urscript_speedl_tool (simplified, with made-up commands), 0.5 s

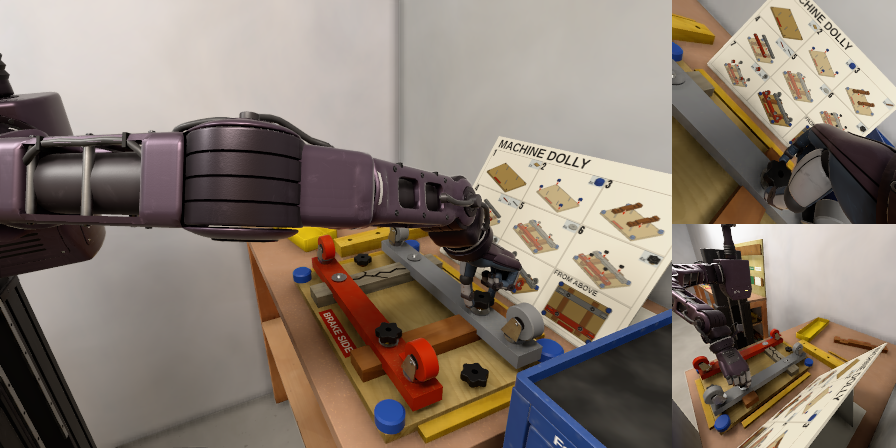R 199 355 495, -1 100 0, 89 0 46, 19, tips 12 17 104, 13 60 106, 5 36 56, -8 34 51, -17 33 46. Base. Camera 435, -3 41 91, 100 7 0

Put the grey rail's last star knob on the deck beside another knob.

speedl(in_tool([0.001, 0.000, -0.007, 0.00, 0.01, -0.01]), a=5)
rq_move(242)
set_thumb([0.000, 0.000, 0.000])
set_index([0.000, 0.000, 0.000])
set_middle([0.000, 0.002, -0.004])
set_ring([0.000, 0.000, -0.004])
set_little([-0.002, 0.002, -0.004])
set_base([0.000, 0.000, 0.000])
